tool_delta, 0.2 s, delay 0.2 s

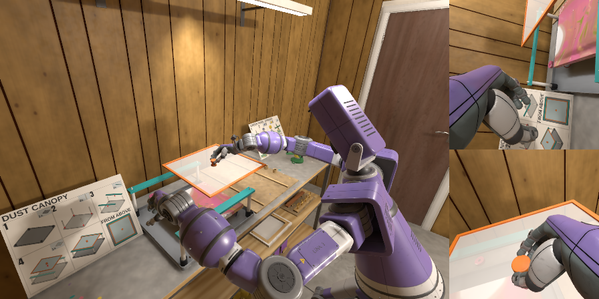R -49 521 1047, -67 70 -23, -32 0 95, 23, tips 15 26 124, 23 66 125, 6 63 125, -10 43 56. L -243 509 598, -66 74 10, 7 19 -98, 38, tips 15 -20 125, 24 -73 126, 7 -73 125, -10 -40 66. Base. Camera 1644, 0 40 92, 100 -1 0

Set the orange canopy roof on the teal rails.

R556451556500500500485t504521494i499489497m501493497r500500500 L501500500500500500499t500500500i500501500r500500500
